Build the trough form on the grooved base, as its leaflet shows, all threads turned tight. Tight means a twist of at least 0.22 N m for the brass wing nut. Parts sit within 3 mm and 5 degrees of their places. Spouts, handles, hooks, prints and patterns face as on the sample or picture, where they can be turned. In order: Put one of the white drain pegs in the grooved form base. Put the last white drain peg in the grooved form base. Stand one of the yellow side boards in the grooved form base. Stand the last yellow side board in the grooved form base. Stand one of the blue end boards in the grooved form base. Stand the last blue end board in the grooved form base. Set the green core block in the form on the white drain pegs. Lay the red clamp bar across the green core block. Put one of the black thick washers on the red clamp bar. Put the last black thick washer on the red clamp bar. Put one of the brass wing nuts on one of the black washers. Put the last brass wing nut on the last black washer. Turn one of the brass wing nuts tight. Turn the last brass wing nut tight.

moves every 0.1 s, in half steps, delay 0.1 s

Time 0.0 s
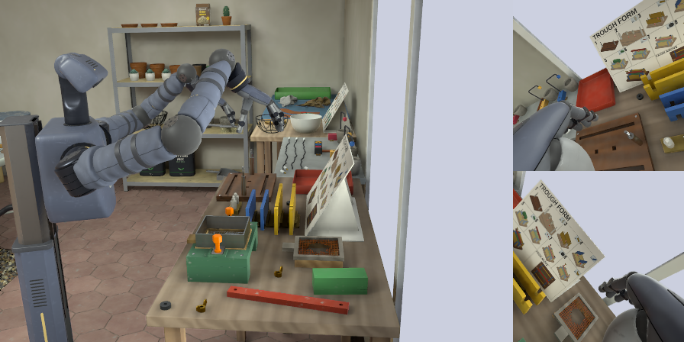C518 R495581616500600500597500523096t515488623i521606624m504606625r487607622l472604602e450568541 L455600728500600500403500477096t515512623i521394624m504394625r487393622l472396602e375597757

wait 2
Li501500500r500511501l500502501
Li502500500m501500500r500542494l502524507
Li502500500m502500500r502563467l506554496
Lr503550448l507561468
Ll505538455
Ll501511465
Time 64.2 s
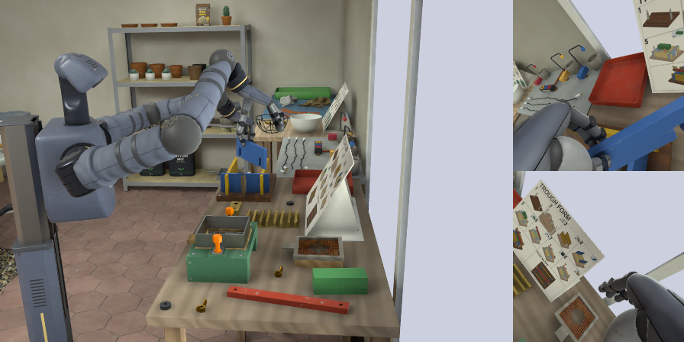C518 R495581616500600500597500523096t515488623i521606624m504606625r487607622l472604602e450568541 L481622740504600500422503437007t515464624i524443626m506442625r490457556l478458551e386593753

L491512587499464497500t503480493i497512495
L492514585499464497500
L492516585499464497500e496498502
L490518584499464497500
L489520586498464499500
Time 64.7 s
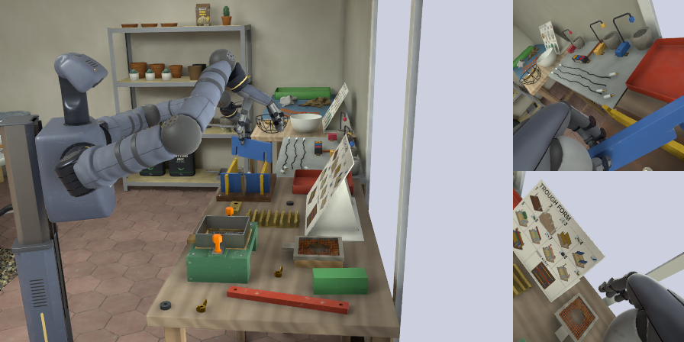C518 R495581616500600500597500523096t515488623i521606624m504606625r487607622l472604602e450568541 L479625763506600501448503415007t515465624i524444626m506442625r490457556l478458551e384594754

L491522587498464499500
L493520584498464496500
L492522581499464497500
L492520571499470497500
L493516555499476497500
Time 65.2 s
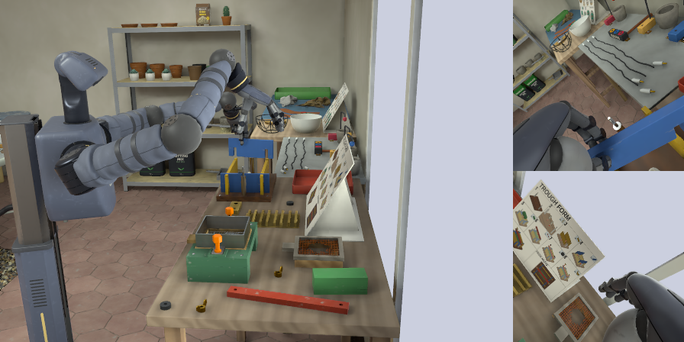C518 R495581616500600500597500523096t515488623i521606624m504606625r487607622l472604602e450568541 L476631787507600500480502402007t515465624i524444626m506442625r490457556l478458551e388596752

L495508533501484498500
L498502513
hold
hold
hold
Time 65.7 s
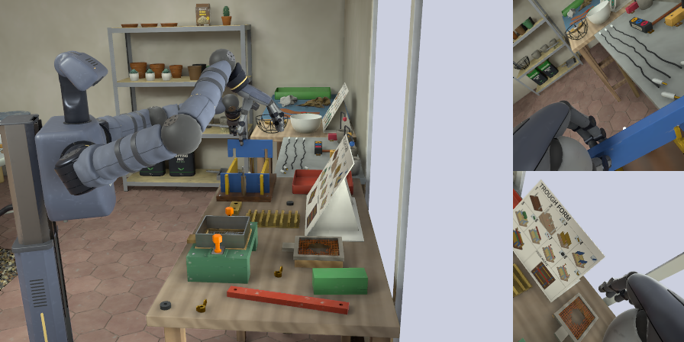C518 R495581616500600500597500523096t515488623i521606624m504606625r487607622l472604602e450568541 L475634795508600501492502400007t515465624i524444626m506442625r490457556l478458551e391597751

hold
L500506500500498500500
L503512499498496499500
L503512499
L501510498500498500500
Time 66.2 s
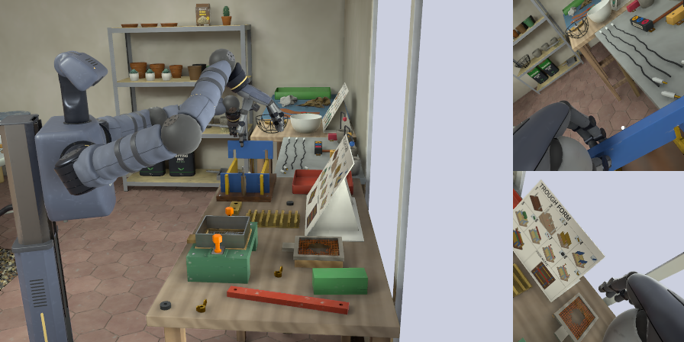C518 R495581616500600500597500523096t515488623i521606624m504606625r487607622l472604602e450568541 L476636795508600501493502400007t515465624i524444626m506442625r490457556l478458551e391597750

L498512499t504480493i497513495m500507497
L498514499
L497520501
L500528500
L500532500
